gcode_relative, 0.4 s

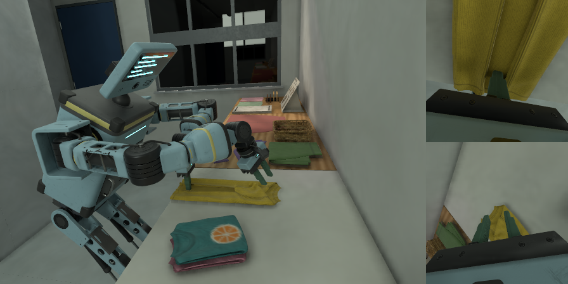R 697 -93 129, 42 23 -88, -48 -77 -43, 31. L 362 25 14, 1 0 -100, -1 -100 0, 0. Base. Camera 724 -956 556, -22 92 -31, 97 21 -7

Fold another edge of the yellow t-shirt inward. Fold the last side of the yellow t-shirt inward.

T2 G91 G1 X-19.5 Y0.8 Z0.2 A0.0 B0.0 C0.0 S0.5
